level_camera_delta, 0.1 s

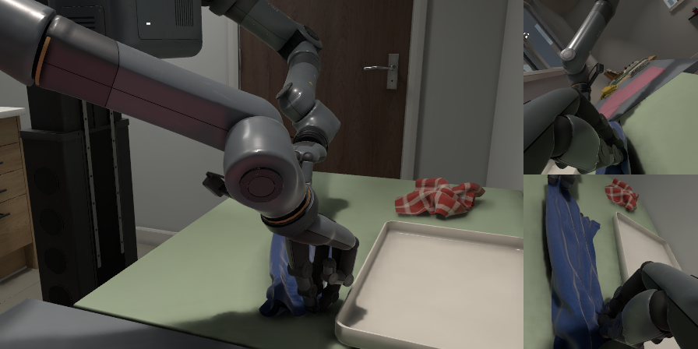R 67 316 571, 0 100 -1, 76 1 64, 0, tips 16 40 125, 24 47 123, 6 51 126, -13 40 59. L 40 267 790, -15 84 -51, 24 54 81, 0, tips 15 -39 125, 24 -51 125, 6 -50 125, -14 -43 57. Base. Camera 333, 0 26 97, 100 0 0

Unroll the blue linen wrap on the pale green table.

R498495500500503500500t507542477i499485492m500478487r500501498 L500500500500500500500t503482494i499511496m500506497r500500500 B500500500
